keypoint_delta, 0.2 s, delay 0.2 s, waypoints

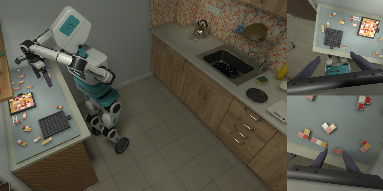R -976 1181 1556, 0 100 -1, -65 1 76, 63. L -655 844 956, 0 100 0, -78 0 63, 128. Base. Camera 1256, 1 72 70, 100 -1 0

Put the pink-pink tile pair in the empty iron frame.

R497517513499500502500499503 L501500500 B499500500
